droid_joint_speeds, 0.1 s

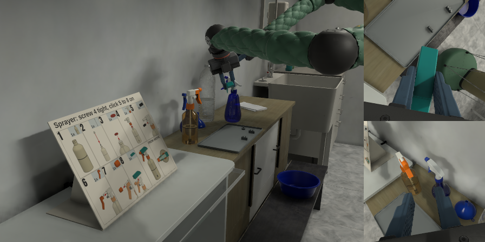R joints 110 28 -126 101 20 -7 -92, 884 69 339, 49 72 -48, 83 -56 0, 30. L joints 76 59 -76 96 -75 85 -21, 788 355 279, -11 -38 -92, -81 -51 31, 24. Torso joints 774. Base. Camera 278 1684 535, 46 -84 -28, -88 -48 0

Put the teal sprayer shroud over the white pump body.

[0.00, 0.00, 0.00, 0.01, 0.00, -0.01, 0.00, 0.73, -0.23, -0.39, 0.35, -0.90, 0.48, 0.02, -2.03, 1.00, 0.000, 0.000, 0.000, 0.00]
